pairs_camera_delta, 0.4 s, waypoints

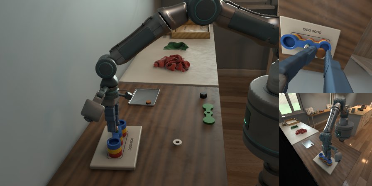R -106 137 1023, 4 93 36, -20 36 -91, 27. Base. Camera 725, -6 -89 -45

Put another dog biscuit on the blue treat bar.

position x=-2 y=+38 z=-5 rotation rx=-0.5 ry=-4.3 rz=-2.3 grip=-3 | base forward=+0 left=+0 turn_left=+0.0
